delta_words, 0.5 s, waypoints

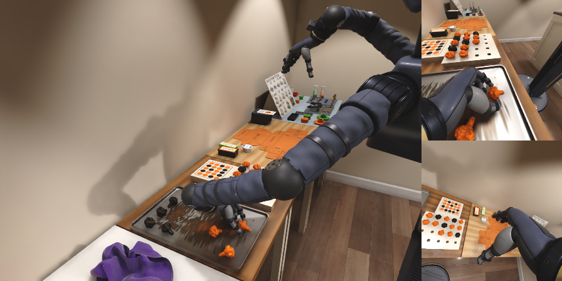R 329 197 1118, 0 100 0, -66 0 75, 96, tips 15 -12 123, 21 106 124, 4 106 125, -13 107 122, -28 104 102. L 106 646 789, 55 81 -21, -36 0 -93, 25, tips 15 -19 124, 15 -74 126, 6 -43 74, -10 -41 66, -22 -39 60. Base. Camera 673, 0 40 92, 100 -1 0

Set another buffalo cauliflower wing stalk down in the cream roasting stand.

R right 1 L down 2 tipaway 0 close 20t500490498i501510499m500500497r500500497l501500497 B500500500
